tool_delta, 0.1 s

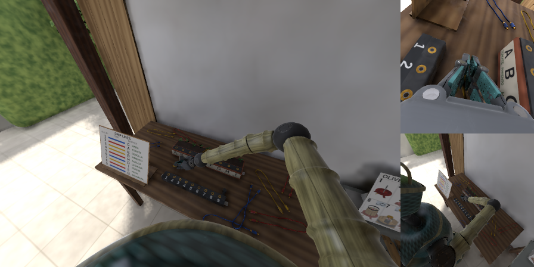R -160 808 564, -72 64 28, 37 0 93, 4. Base. Head 23 42. Camera 859, 0 67 75, 100 0 0

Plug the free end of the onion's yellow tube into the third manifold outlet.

R489501508499500500501 B500500500
